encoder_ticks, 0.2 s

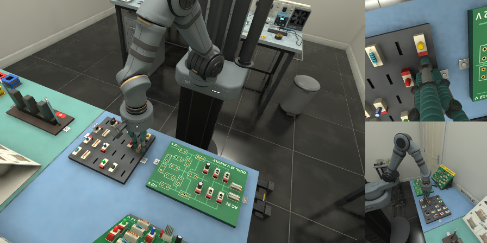R joints -18 43 27 128 -8 29 118, 473 -74 833, 0 0 -100, -50 86 0, 19. Torso joints 709. Base. Camera 843 193 1466, -65 -20 -73, -39 92 9
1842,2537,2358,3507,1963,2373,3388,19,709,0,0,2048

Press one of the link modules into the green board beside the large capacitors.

1842,2537,2358,3507,1963,2373,3388,0,709,0,0,2048
